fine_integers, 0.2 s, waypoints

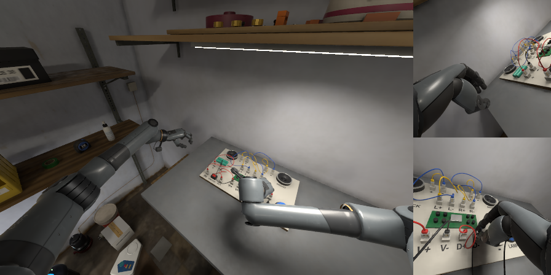R 498 -219 911, 24 4 -97, 41 -91 7, 0, tips 14 39 123, 24 53 126, 6 45 64, -13 42 57. L 752 112 982, 25 -43 -87, -42 76 -49, 22, tips 17 -28 123, 25 -66 125, 6 -66 124, -13 -40 66. Base. Head 0 36. Camera 138 0 1474, 81 0 -59, 0 -100 0
49820,-21852,91133,30280,6691,3859,0,1361,3895,12297,2403,5350,12551,560,4474,6395,-1345,4175,5689,75222,11166,98160,-7319,28169,-7420,2232,1679,-2752,12340,2528,-6634,12452,560,-6633,12411,-1313,-4040,6625,0,0,0,17,6287

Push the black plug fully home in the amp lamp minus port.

49730,-21850,90418,30277,6706,3714,0,1879,5725,11576,2215,3277,11569,560,4464,6374,-1325,4128,5710,75233,11162,98133,-7319,28172,-7424,2208,1691,-2809,12288,2546,-6719,12469,560,-6601,12412,-1334,-4045,6577,0,-1,4,22,6292
